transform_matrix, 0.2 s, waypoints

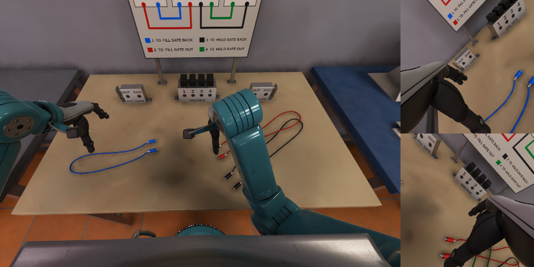R 417 -49 109, -6 -1 -100, 100 3 -6, 70, tips 15 -12 123, 15 103 124, 6 44 74. L 420 294 131, 0 0 -100, -100 0 0, 96, tips 15 12 123, 21 -106 124, 4 -106 125. Base. Head -1 56. Camera 142 -1 521, 56 -1 -83, -2 -100 0
right matrix: -0.027 0.998 -0.060 0.417 1.000 0.026 -0.006 -0.049 -0.004 -0.060 -0.998 0.109; gripper: 0.070; thumb: 0.015 -0.012 0.123; index: 0.015 0.103 0.124; middle: 0.006 0.044 0.074
left matrix: 0.000 -1.000 0.001 0.420 -1.000 0.000 0.000 0.294 0.000 -0.001 -1.000 0.131; gripper: 0.096; thumb: 0.015 0.012 0.123; index: 0.021 -0.106 0.124; middle: 0.004 -0.106 0.125
base: 0.000 0.000 0.000
head: -0.021 0.978

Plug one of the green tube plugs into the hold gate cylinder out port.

right matrix: -0.183 0.981 -0.058 0.444 0.983 0.182 -0.015 -0.065 -0.004 -0.060 -0.998 0.105; gripper: 0.052; thumb: 0.015 0.000 0.124; index: 0.015 0.087 0.121
left matrix: 0.000 -1.000 0.000 0.420 -1.000 0.000 0.000 0.294 0.000 0.000 -1.000 0.131
head: -0.018 0.976
